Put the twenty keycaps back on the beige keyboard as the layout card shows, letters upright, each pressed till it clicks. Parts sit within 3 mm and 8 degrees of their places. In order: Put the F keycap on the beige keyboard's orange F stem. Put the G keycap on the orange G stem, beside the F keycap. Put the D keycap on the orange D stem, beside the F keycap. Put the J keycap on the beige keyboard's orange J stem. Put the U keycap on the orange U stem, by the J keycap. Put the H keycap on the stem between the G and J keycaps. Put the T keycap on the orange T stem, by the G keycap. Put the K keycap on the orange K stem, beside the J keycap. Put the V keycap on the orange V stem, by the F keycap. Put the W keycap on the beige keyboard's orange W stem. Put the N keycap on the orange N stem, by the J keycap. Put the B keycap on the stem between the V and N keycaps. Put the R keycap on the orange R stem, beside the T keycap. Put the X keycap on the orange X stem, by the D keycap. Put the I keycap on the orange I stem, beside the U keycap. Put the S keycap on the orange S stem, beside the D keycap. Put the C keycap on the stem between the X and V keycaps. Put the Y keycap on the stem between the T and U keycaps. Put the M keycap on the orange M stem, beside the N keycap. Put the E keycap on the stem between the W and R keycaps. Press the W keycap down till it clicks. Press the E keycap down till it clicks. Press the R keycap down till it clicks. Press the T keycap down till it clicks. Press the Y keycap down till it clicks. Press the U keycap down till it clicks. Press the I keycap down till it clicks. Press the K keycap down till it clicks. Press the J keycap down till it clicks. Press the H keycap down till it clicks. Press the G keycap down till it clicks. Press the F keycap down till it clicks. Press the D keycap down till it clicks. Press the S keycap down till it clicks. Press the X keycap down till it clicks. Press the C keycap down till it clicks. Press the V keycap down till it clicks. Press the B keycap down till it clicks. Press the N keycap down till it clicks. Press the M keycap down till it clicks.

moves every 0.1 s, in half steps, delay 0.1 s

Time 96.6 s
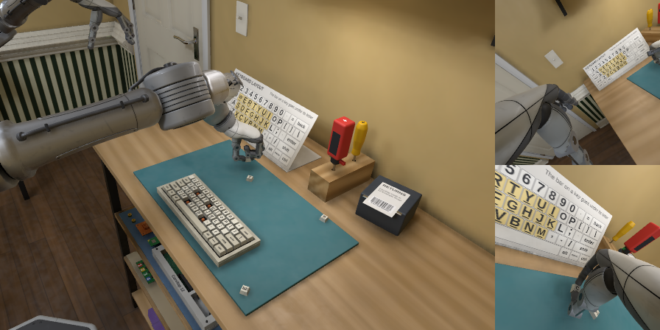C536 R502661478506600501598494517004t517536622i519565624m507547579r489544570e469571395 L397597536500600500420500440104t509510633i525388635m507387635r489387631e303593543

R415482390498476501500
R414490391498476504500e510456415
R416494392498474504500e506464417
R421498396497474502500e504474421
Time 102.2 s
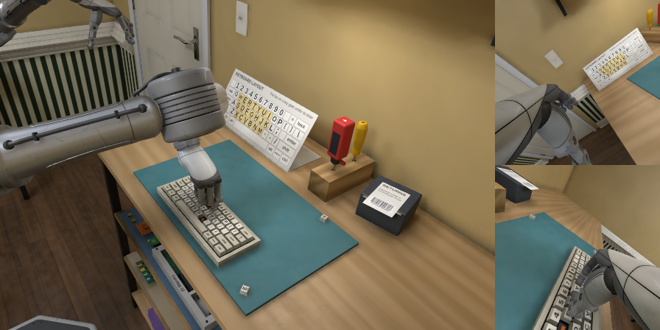C536 R479659427504600496554495416003t517536622i519565624m507547579r489544570e474568379 L397597536500600500420500440104t509510633i525388635m507387635r489387631e303593543

hold
R498502497501498502500t500501500
R497504495501496502500t500501500i500499500
Rt500499500i500501500
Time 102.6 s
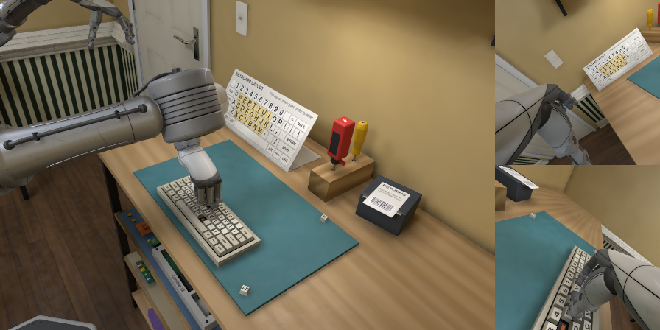C536 R478660427503600496555495416003t517536622i519565624m507547579r489544570e474568379 L397597536500600500420500440104t509510633i525388635m507387635r489387631e303593543

R501498497
R501490497t500499500i500502500
R502482496t500498500
R516480495500498500500t499496500i499504500
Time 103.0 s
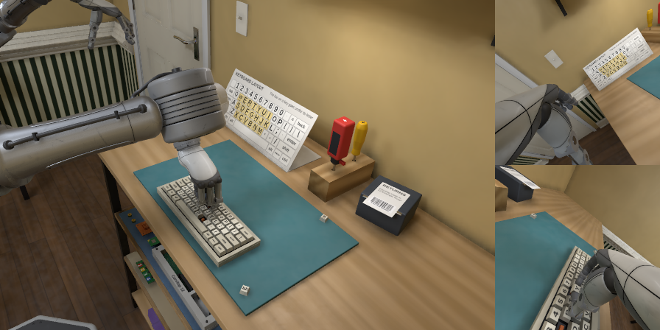C536 R479659427503600496555495417005t517535622i519566624m507547579r489544570e474568379 L397597536500600500420500440104t509510633i525388635m507387635r489387631e303593543

R537482495500492500500t499496500i499504500m500500501r500500501e499488491
R572488494500486500500e500488486
R604494492500480500500
R619498490502478499500m500500501r500500501
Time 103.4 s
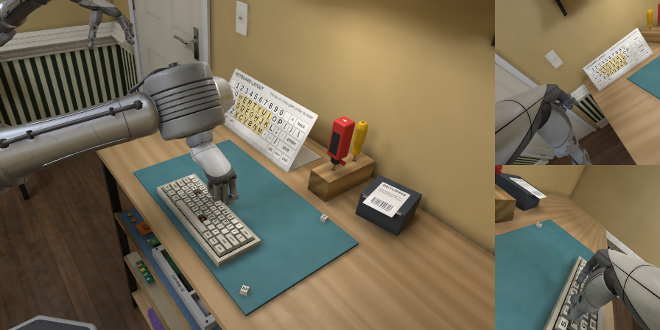C536 R490656427502600496561495421011t516531622i518570624m507547579r489544571e474565376 L397597536500600500420500440104t509510633i525388635m507387635r489387631e303593543

R623502488502476499500
R623506488501476497500
R621508489501476497500
R622512490502476496500
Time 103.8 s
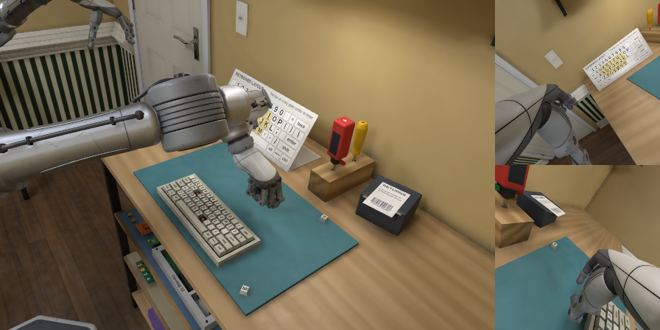C536 R516657425502600496574495433012t516531622i518571624m507547580r489544571e476567370 L397597536500600500420500440104t509510633i525388635m507387635r489387631e303593543

R622516490502476496500
R621520489503476498500
R617522489502478496500
R587524491502484496500
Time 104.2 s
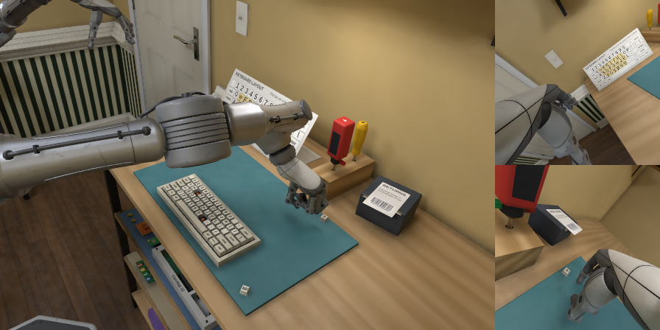C536 R542661424502600497584496446012t516531622i518571624m507547580r489544571e478574370 L397597536500600500420500440104t509510633i525388635m507387635r489387631e303593543

R553520494502488496500
R524512497
hold
hold
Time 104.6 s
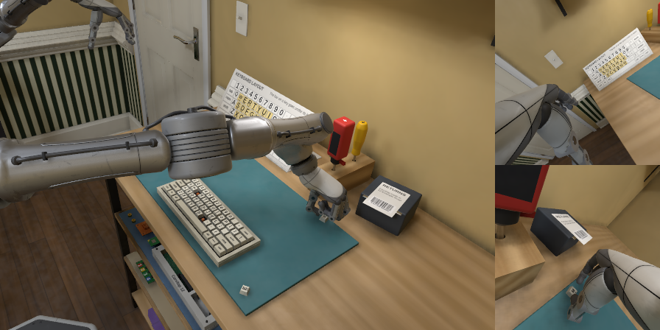C536 R553665423504600498588496452012t516531622i518571624m507547580r489544571e478581372 L397597536500600500420500440104t509510633i525388635m507387635r489387631e303593543

hold
hold
hold
R497498499
hold
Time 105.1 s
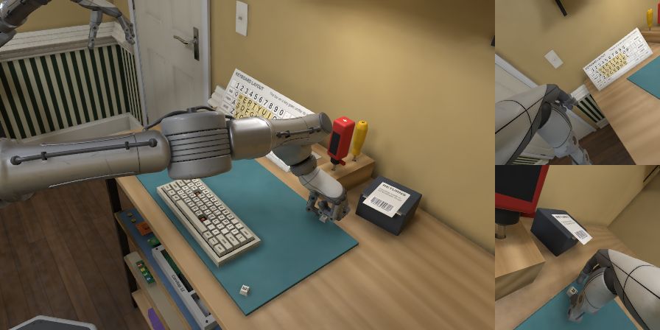C536 R553665423504600498588495452012t516531622i518571624m507547580r489544571e478581372 L397597536500600500420500440104t509510633i525388635m507387635r489387631e303593543

hold
hold
R497510499t501504500i501496500
R497518499t501505500i501494500
R496516498t501505500
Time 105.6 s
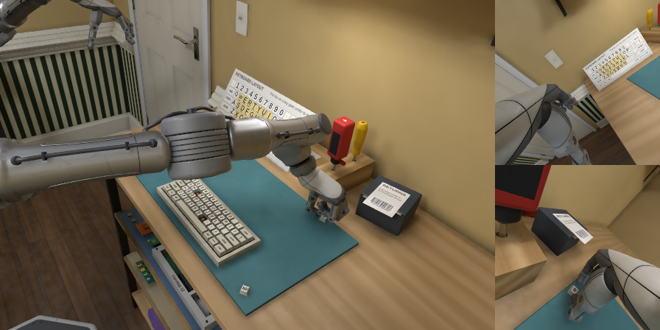C536 R552666424504600498588495452009t517533622i518569624m507547580r489544571e478582372 L397597536500600500420500440104t509510633i525388635m507387635r489387631e303593543

Rt501505500i500494500
Rt501505500i500495500
Rt500501499i500499499
R499500498498502501500m500500499r500500499
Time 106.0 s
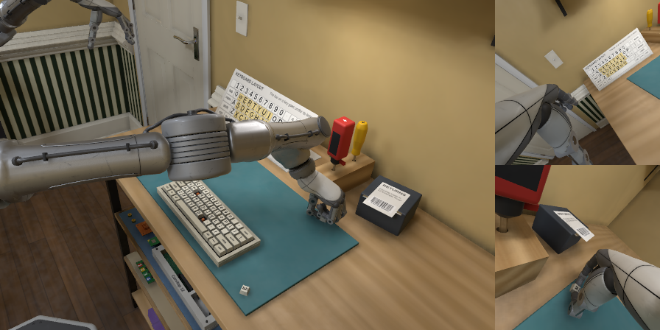C536 R552667424505600498588495452003t517536623i518565625m507547580r489544571e478583372 L397597536500600500420500440104t509510633i525388635m507387635r489387631e303593543

R499498498
R497484499500500500500t500501500m500500498r500500498
R494470499
R481468496500502500500
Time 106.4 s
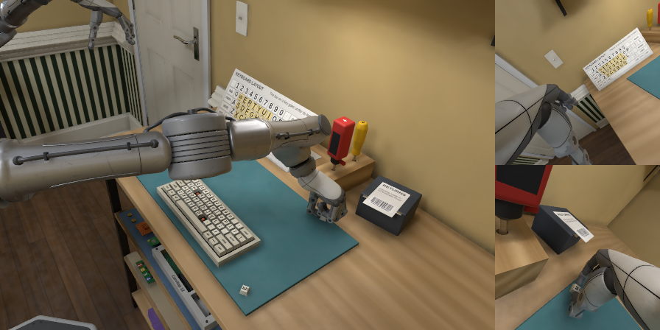C536 R552666424504600497587495452004t517536622i519565624m507547579r489544570e478582373 L397597536500600500420500440104t509510633i525388635m507387635r489387631e303593543

R460474493500508500500
R422476490500514500500i500499500
R390476488500520500500
R374478486500524500500
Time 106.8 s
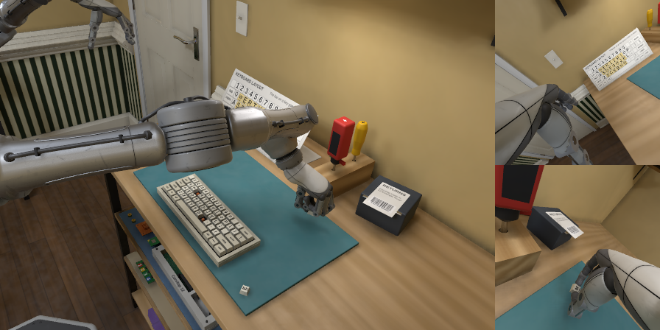C536 R541660422505600498584495446004t517536622i519565624m507547578r489544569e478575369 L397597536500600500420500440104t509510633i525388635m507387635r489387631e303593543

R369482484498526501500e492462495
R372486485498524504500
R372490485498524504500
R372496485498526504500
